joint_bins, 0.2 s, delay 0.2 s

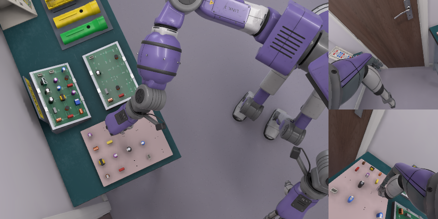R joints -3 108 23 101 62 -53 71, 547 -476 861, 4 -3 -100, 83 -55 5, 3, tips 15 35 125, 15 61 126, 6 44 65, -10 42 58. L joints 123 22 -59 113 60 -115 75, 502 19 1020, 0 0 -100, -100 0 0, 96, tips 15 12 123, 21 -106 124, 4 -106 125, -13 -107 122. Torso joints 300. Base. Camera 639 -280 2048, -18 -9 -98, -53 85 2

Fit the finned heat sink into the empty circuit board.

137 81 161 120 117 101 73 0 128 128 128 128 128 128 128 128 128 128 128 128 128 128 128 128 128 128 128 255 128 128 128 128 128 128 128 128 128 128 128 128 128 128 128 128
